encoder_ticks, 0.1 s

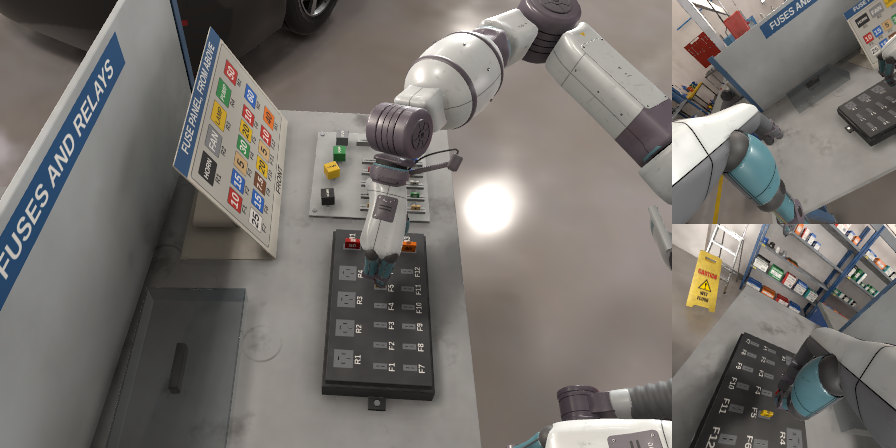R joints 148 58 -105 113 121 -51 -29, 670 -132 106, 2 9 -100, 26 96 9, 0, tips 21 48 152, 25 69 154, 9 56 79. L joints 152 70 -68 136 -84 101 -114, 501 247 288, 0 0 -100, -100 0 0, 119, tips 22 14 152, 30 -130 154, 6 -130 154. Torso joints 279. Camera 740 411 905, 1 -63 -77, -100 -4 1
3735,2713,854,3336,3422,1472,1723,0,21,48,152,25,69,154,9,56,79,3775,2842,1278,3595,1088,3197,750,119,22,14,152,30,-130,154,6,-130,154,279

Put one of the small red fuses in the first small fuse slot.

3735,2647,849,3345,3387,1523,1798,0,22,55,150,25,62,152,9,56,79,3772,2844,1278,3596,1086,3194,750,119,22,14,152,30,-130,154,6,-130,154,280
